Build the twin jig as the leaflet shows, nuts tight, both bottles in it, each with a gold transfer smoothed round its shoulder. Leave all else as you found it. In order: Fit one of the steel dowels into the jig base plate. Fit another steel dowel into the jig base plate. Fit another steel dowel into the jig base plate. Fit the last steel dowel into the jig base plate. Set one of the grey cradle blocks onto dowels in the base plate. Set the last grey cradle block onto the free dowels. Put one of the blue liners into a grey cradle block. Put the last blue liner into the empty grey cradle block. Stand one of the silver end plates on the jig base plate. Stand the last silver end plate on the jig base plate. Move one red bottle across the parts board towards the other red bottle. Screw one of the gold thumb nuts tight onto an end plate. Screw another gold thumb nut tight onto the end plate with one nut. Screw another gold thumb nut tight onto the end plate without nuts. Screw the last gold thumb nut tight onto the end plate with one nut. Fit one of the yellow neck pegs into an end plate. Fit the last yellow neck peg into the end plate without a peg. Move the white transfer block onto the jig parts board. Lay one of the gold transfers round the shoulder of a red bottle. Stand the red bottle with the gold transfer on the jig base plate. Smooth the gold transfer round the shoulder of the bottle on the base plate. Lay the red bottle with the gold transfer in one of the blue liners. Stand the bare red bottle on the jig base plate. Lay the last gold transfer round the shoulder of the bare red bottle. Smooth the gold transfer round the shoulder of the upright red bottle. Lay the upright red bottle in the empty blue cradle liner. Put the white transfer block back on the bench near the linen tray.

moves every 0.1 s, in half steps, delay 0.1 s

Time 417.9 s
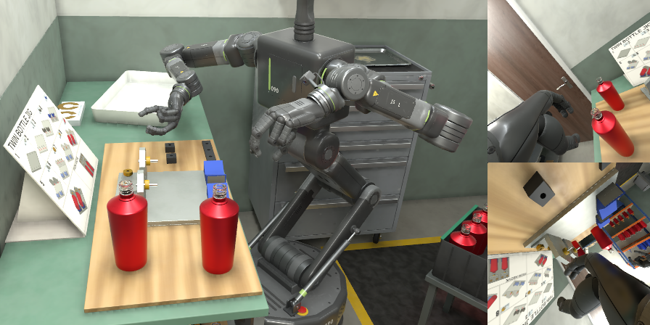C527 R436646589418498442549550429043t515518624i524576625m506576625r490540566l478539559e443630708 L519613479463591480579542544040t515481624i524425626m507426625r490460566l479461559e626611517

R481482523494510494500t500488500i500512500m500512500
R468484542488518487500t500484500i500516500m500516500
R457492553485524482500t500482500i500517500m500517500
R451496559482526481500t500483499i500517499m500517500
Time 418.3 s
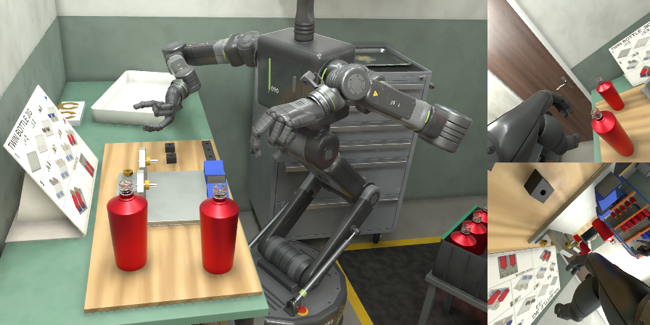C527 R429643597412502452544540420078t515501624i524594626m506593625r490540566l478539559e446628714 L518613480463591480579542544040t515481624i524425626m507426625r490460566l479461559e626611517

R448496560482528481500t500487499i500512499m500513500
R448496560482530481500
R448496560482530479500
R448496562482530479500
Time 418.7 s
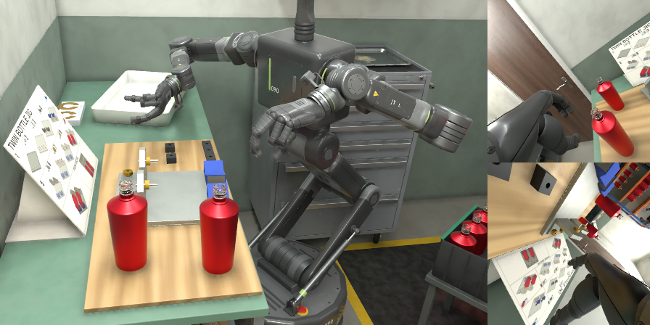C527 R418643610405511471531523408096t515488623i524604625m506606625r490540566l478539559e451625723 L519613480463591480579542544040t515481624i524425626m507426625r490460566l479461559e626611517

R448496560482528481500
R447498559482528481500
R447496559482528481500
R446496561482530479500
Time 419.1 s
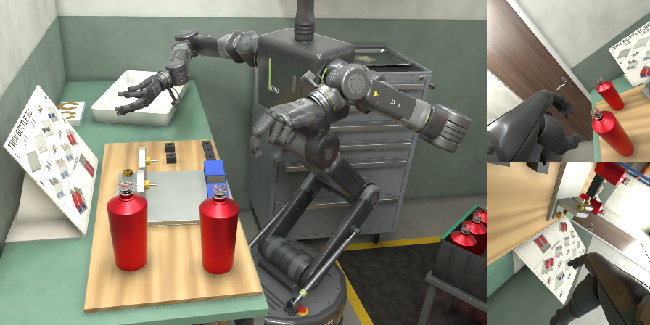C527 R407643624403522488513506401096t515488623i524604625m506606625r490540566l478539559e455619730 L519613480463591480579542544040t515481624i524425626m507426625r490460566l479461559e626611517

R447496559482530479500
R447496559482528479500
R446496561482528481500
R446496561482528481500
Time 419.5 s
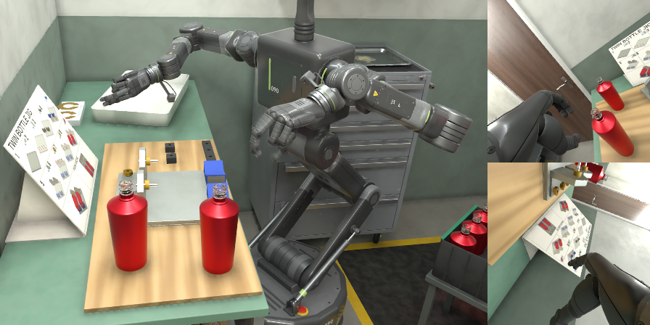C527 R396643637407537505492493401096t515488623i524604625m506606625r490540566l478539559e459613734 L519613480463591480579542544040t515481624i524425626m507426625r490460566l479461559e626611517

R447496559482528479500
R444494560482530479500
R444494560484530479500
R446496561483528481500
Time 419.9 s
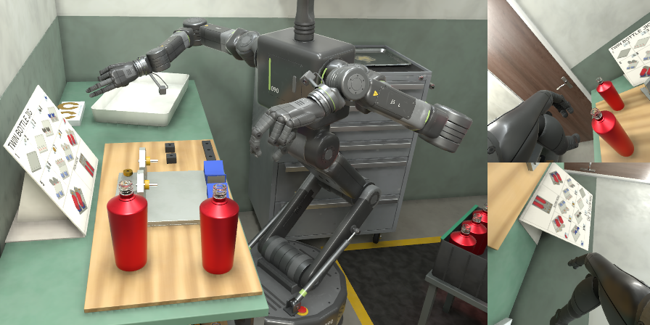C527 R384643651417552518469483406096t515488623i524604625m506606625r490540566l478539559e461610737 L519613480463591480579542544040t515481624i524425626m507426625r490460566l479461559e626611517

R446496561482528481500
R443494562482528481500
R443494562482528479500
R446496561482528479500
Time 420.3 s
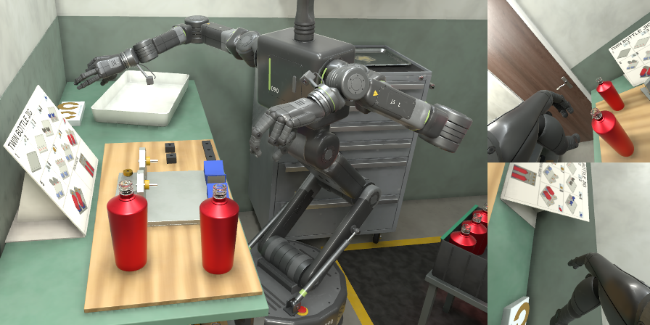C527 R373643664430567526448477418096t515488623i524604625m506606625r490540566l478539559e461609737 L519613480463591480579542544040t515481624i524425626m507426625r490460566l479461559e626611517

R444496560482530479500
R444496560483528481500
R443494562482528481500
R443496562482530481500
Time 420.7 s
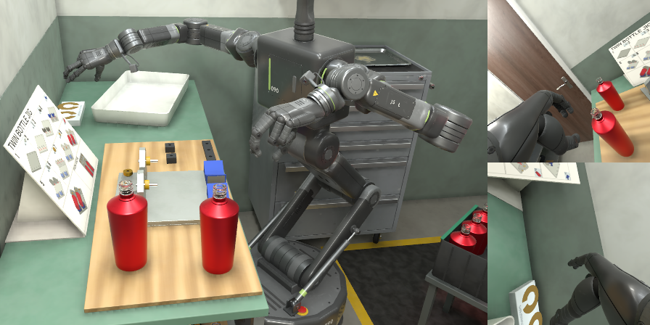C527 R362643677447580529429477434096t515488623i524604625m506606625r490540566l478539559e459611735 L518613480463591480579542544040t515481624i524425626m507426625r490460566l479461559e626611517

R443496564482530479500
R443496564484528479500e472516471
R445498563483528481500
R449508558483528481500
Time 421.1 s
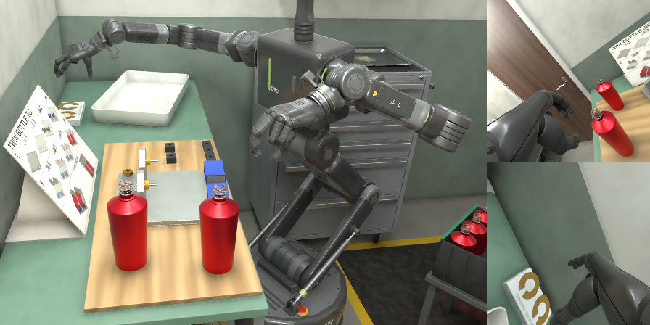C527 R350643691467590527413482453096t515488623i524604625m506606625r490540566l478539559e453615729 L518613480463591480579542544040t515481624i524425626m507426625r490460566l479461559e626611517

R456532552483528481500
R471566532485526484500
R486596516486522484500
R494608504490520488500
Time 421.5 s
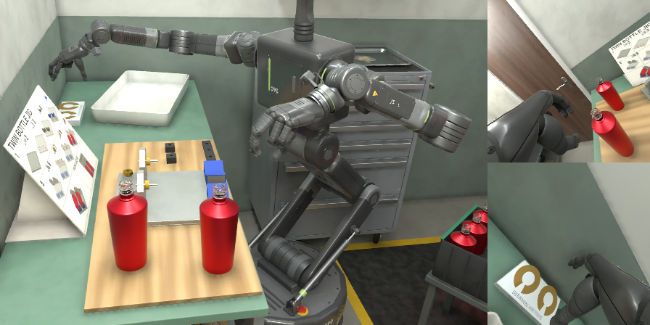C527 R344656698484597520405490472096t515488623i524604625m506606625r490540566l478539559e448620721 L518613480463591480579542544040t515481624i524425626m507426625r490460566l479461559e626611517

R497602503491518490500
R497578501494512494500
R495550502497506497500
R496524501499502497500
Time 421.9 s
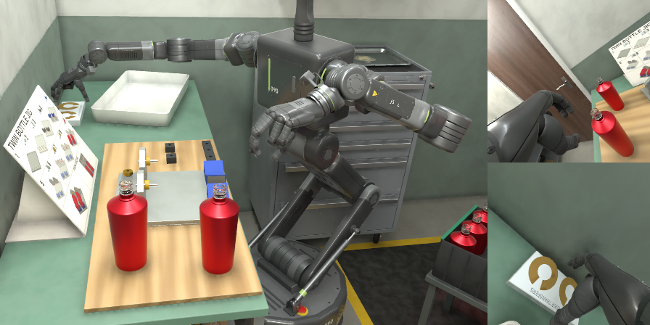C527 R343674698491598516402494481096t515488623i524604625m506606625r490540566l478539559e446625717 L518613480463591480579542544040t515481624i524425626m507426625r490460566l479461559e626611517

R498510499
hold
R500498500
hold
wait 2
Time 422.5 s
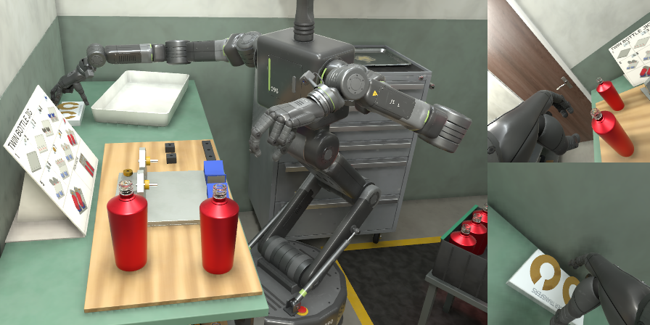C527 R343675698492598516402495482096t515488623i524604625m506606625r490540566l478539559e446626715 L518613480463591480579542544040t515481624i524425626m507426625r490460566l479461559e626611517

hold
hold
R503496497
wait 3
R497514501
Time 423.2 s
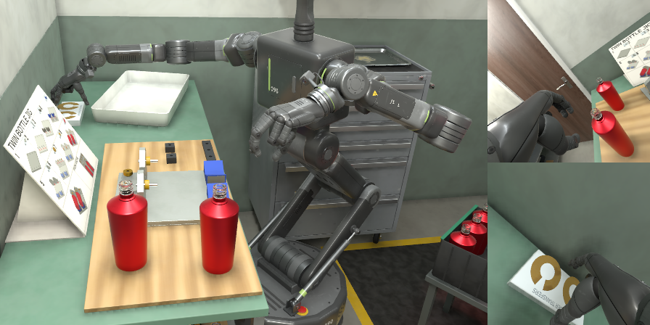C527 R343675698492598516402495482096t515488623i524604625m506606625r490540566l478539559e446626715 L518613480463591480579542544040t515481624i524425626m507426625r490460566l479461559e626611517

R492528504
R492534504
R495530507
R498528506500500500500
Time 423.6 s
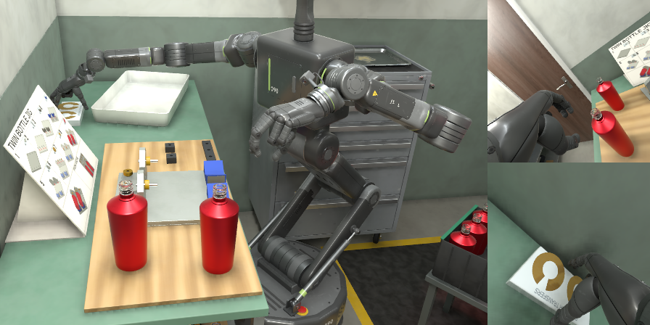C527 R341682699492598516402495482096t515488623i524604625m506606625r490540566l478539559e445629713 L518613480463591480579542544040t515481624i524425626m507426625r490460566l479461559e626611517

R498524506
R499514502
hold
hold
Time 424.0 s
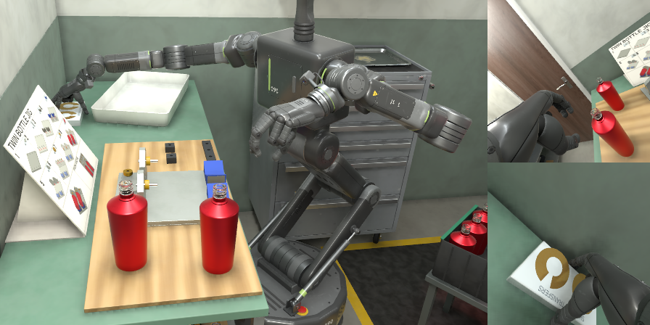C527 R341686700492598516402495482096t515488623i524604625m506605626r490540566l478539559e444630711 L518613480463591480579542544040t515481624i524425626m507426625r490460566l479461559e626611517

hold
Rt500505501i500495500m500496499
Ri500495500
Rt500505501i500501500m500495500
Rm500494501
Rt500502501m500494501
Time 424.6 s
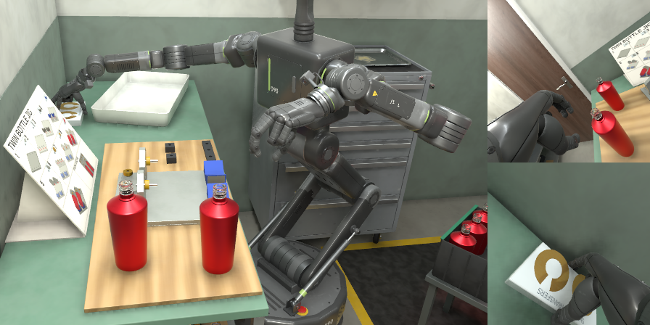C527 R341686700492598516402495482094t515492624i523600626m506600625r490540566l478539559e444630711 L518613480463591480579542544040t515481624i524425626m507426625r490460566l479461559e626611517

Rm500495500
Rm500501499
Rt500514502i500496501m500496500r500500499l501500499
Rt501525503i500491502m500490500r500500497l501500497
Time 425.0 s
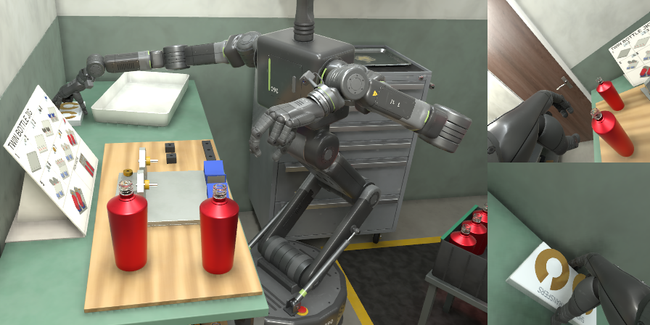C527 R341686700492598516402495482093t515492624i524602626m506598625r490540566l478539559e444630711 L518613480463591480579542544040t515481624i524425626m507426625r490460566l479461559e626611517

Rt501532502i499487503m500484500
Rr500500497l500500497
Rr500500497
Ri500489502r500500497l500501498
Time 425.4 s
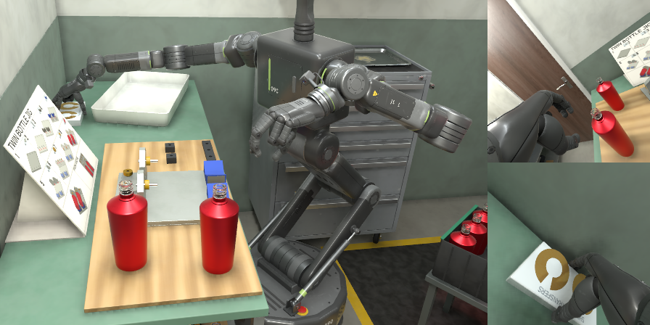C527 R341686700492598516402495482087t515496625i523599626m506596625r490540562l479539556e445630711 L518613480463591480579542544040t515481624i524425626m507426625r490460566l479461559e626611517

Rr500500497l501501498
hold
R502490501r500501497l500501498
R503478499500500500500
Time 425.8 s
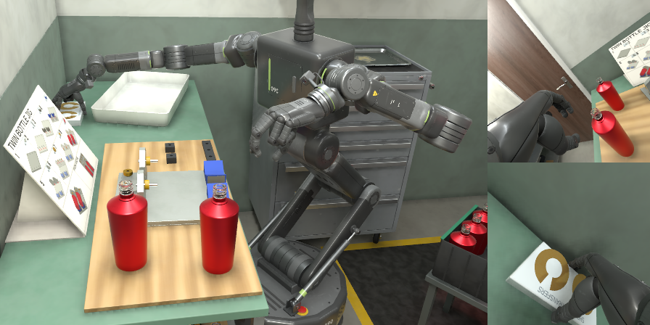C527 R341685700492598516402495482087t515495625i523600626m506595626r491540559l479541553e445630712 L518613480463591480579542544040t515481624i524425626m507426625r490460566l479461559e626611517

R505460491
R510446478t500531501r499501499l500501498
R516434468
R523428455
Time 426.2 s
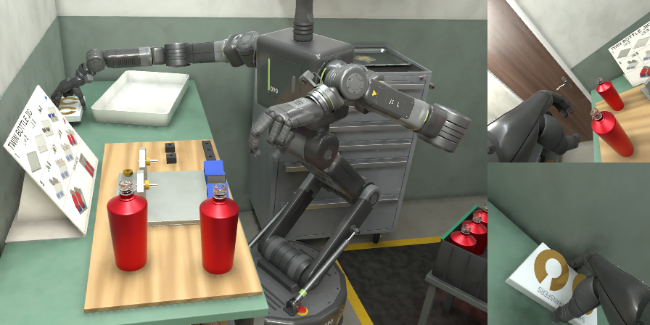C527 R343676696492598516402495482087t515495625i524599626m506595626r490541557l478542551e445627715 L518613480463591480579542544040t515481624i524425626m507426625r490460566l479461559e626611517

R532430448500494500500r500502499
R542444438500488500500
R549462435500482500500
R557480431499476497500e513484524
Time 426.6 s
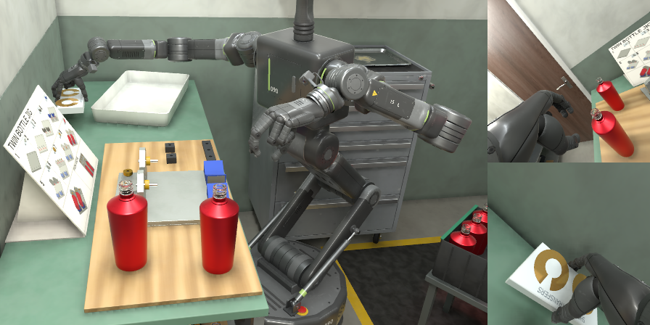C527 R350666683490598516404494474087t515495625i524599626m506595626r490543556l478542551e448623719 L518613480463591480579542544040t515481624i524425626m507426625r490460566l479461559e626611517

R559490432499472497500
R561494433501472498500
R562496435501468498500
R562496442500466500500
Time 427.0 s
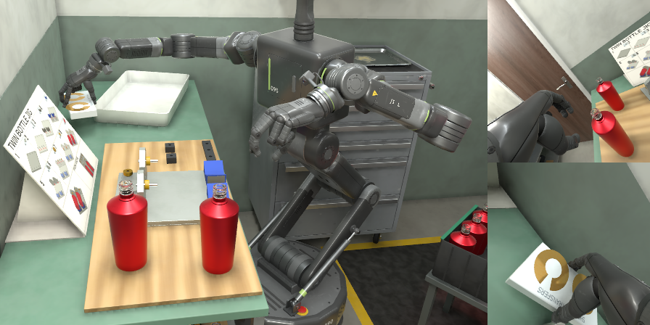C527 R363665669489598514411496454087t515495625i524599626m506595626r490543556l478542551e450621724 L518613480463591480579542544040t515481624i524425626m507426625r490460566l479461559e626611517

R556496452498464499500
R552496462498462499500
R548496467500460500500
R547498470500462500500
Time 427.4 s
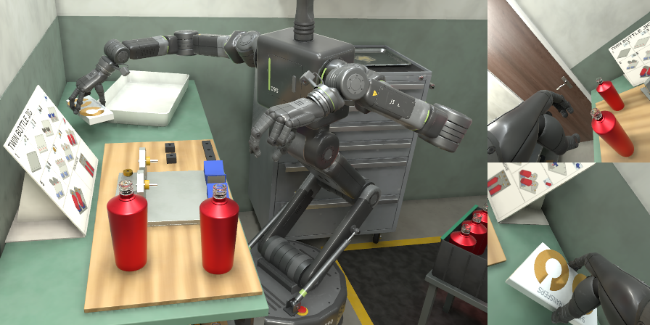C527 R374665660485598510427496432087t515495625i524599626m506595626r490543556l478542551e453619728 L518613480463591480579542544040t515481624i524425626m507426625r490460566l479461559e626611517

R546498468500462500500
R546496468500462500500
R548498468499462497500
R548498468499462497500t502530501
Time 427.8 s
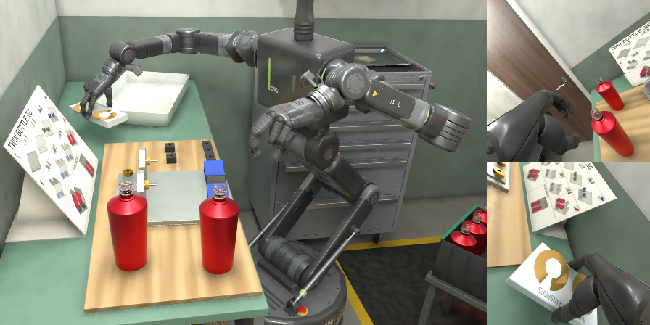C527 R384666653483598505449496414087t515495625i524599626m506595626r490543556l478542551e454618730 L518613480463591480579542544040t515481624i524425626m507426625r490460566l479461559e626611517

R544498471500462500500
R541498475500462500500
R535498479500462500500
R528498482500462500500
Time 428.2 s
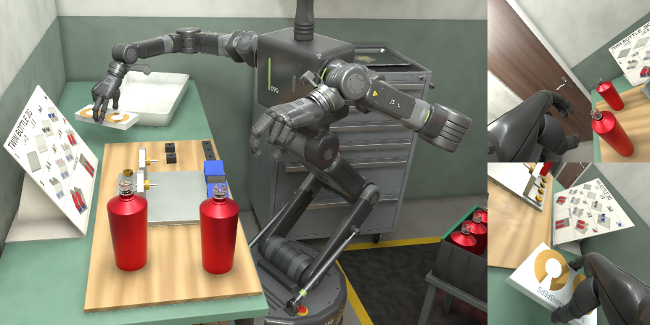C527 R392666648482598501475496403087t515495625i524599626m506595626r490543556l478542551e455618730 L518613480463591480579542544040t515481624i524425626m507426625r490460566l479461559e626611517

R522498487500462500500
R519498488500462500500
R519498488500460500500
R519498490500462500500
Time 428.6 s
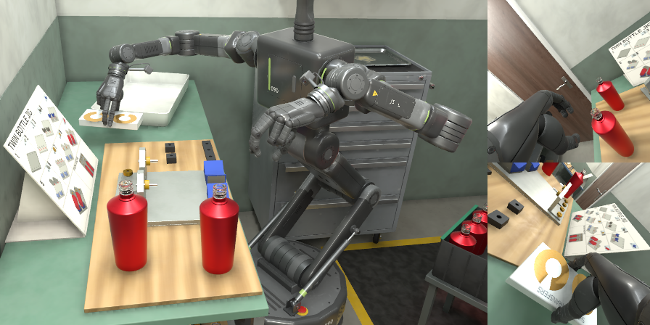C527 R396667645483598496503496400087t516495625i524599626m506595626r490543556l478542551e453621727 L518613480463591480579542544040t515481624i524425626m507426625r490460566l479461559e626611517

R521498489500462500500
R521498489500462500500e486510480
R519500488500462500500e485510477
R519498490500462500500
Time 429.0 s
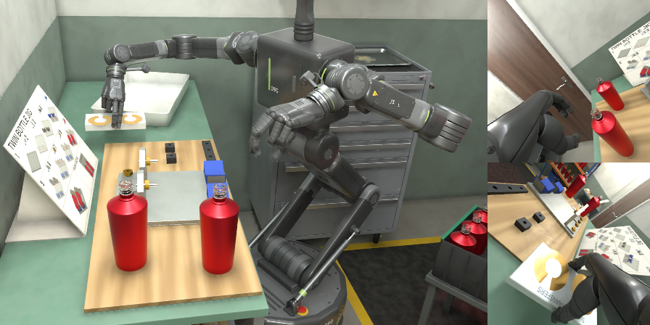C527 R400667642485598491531496405087t516495625i524599626m506595626r490543556l478542551e450623723 L518613480463591480579542544040t515481624i524425626m507426625r490460566l479461559e626611517

R519498490501462498500
R519498488500462500500
R519500488500462500500
R517498487500462500500
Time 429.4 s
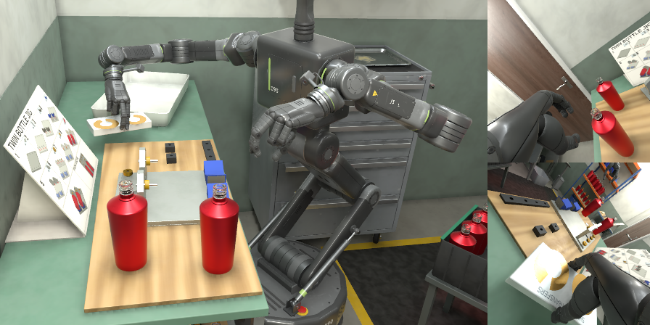C527 R404668639488598487556496417087t516495625i524599626m506595626r490543556l478542551e447627717 L518613480463591480579542544040t515481624i524425626m507426625r490460566l479461559e626611517

R515498482500462500500
R512502479500462500500
R509502476502462501500
R506502472502462501500
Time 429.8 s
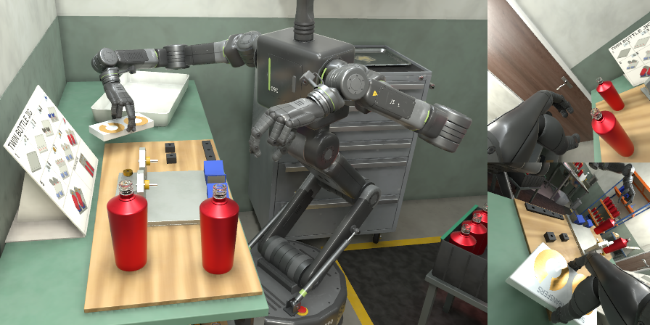C527 R407669635492598484577496437087t516495625i524599626m506595626r490543556l478542551e443630708 L518613480463591480579542544040t515481624i524425626m507426625r490460566l479461559e626611517

R506502472500462500500
R506502472500462500500
R506502472500462500500t500530501i499490502
R506502472500462500500e483496441
